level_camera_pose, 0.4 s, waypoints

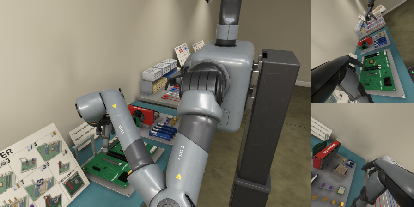R 119 497 1244, 0 100 1, -76 0 65, 71, tips 17 -13 122, 29 105 124, 6 44 75, -13 40 67. L -175 465 664, 0 100 1, 6 1 -100, 71, tips 17 13 122, 29 -105 124, 6 -44 75, -13 -40 67. Base. Camera 702, 0 43 90, 100 0 0
R530624561500600501424500565071t500500500i500500500m500500500r500500500 L456616416500600501506501400071t500500500i500500500m500500500r500500500 B500500500

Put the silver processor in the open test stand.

R527637562500600501424500565054t500512502i499483501 L454627420500600501506501400054t500488502i498517501m500501500
